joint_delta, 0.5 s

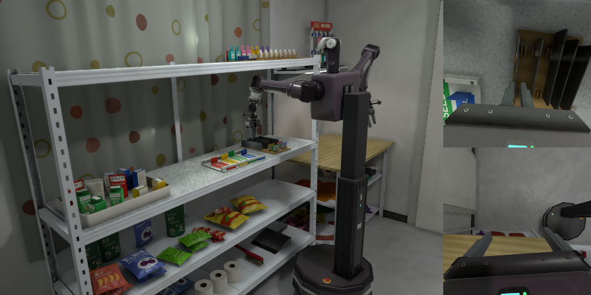R joints 9 137 -75 120 -37 14 78, 72 -592 125, -28 -9 -95, -20 98 -3, 110. L joints 101 23 -121 76 -65 16 145, 573 154 94, 2 -1 -100, 2 -100 1, 13. Torso joints 937. Base. Camera -1056 1798 633, 75 -62 -26, -65 -76 -5

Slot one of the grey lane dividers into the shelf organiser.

R498495500493501502498500 L500496501498499500502500 B500501500
